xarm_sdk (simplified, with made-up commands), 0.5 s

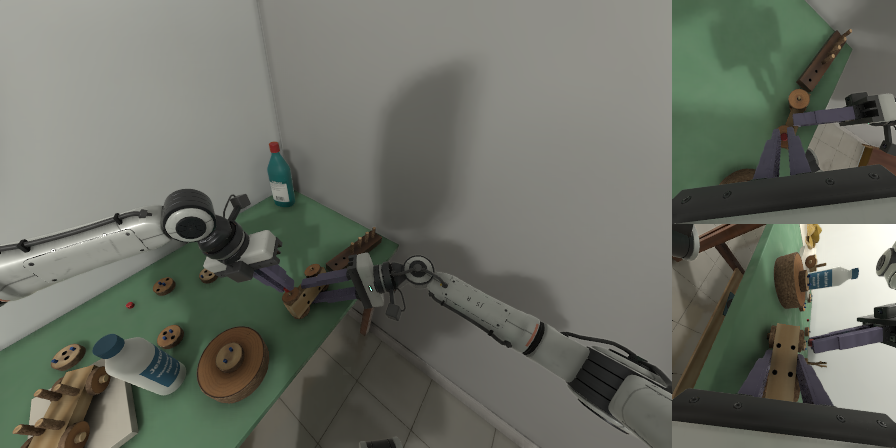R 450 24 763, 13 92 -37, 26 33 91, 43. L 442 81 813, 10 -37 -92, -11 -93 36, 13. Base. Head -6 43. Camera 152 -8 1263, 73 -7 -68, -10 -100 0
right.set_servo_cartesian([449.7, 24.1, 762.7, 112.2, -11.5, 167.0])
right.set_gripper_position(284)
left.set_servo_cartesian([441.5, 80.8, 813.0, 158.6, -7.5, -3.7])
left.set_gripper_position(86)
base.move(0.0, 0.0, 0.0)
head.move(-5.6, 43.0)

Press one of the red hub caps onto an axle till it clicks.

right.set_servo_cartesian([449.7, 24.2, 761.7, 112.5, -11.4, 167.0])
right.set_gripper_position(217)
left.set_servo_cartesian([439.5, 77.9, 803.5, 158.6, -7.5, -3.7])
left.set_gripper_position(0)
base.move(-0.3, 0.0, 0.0)
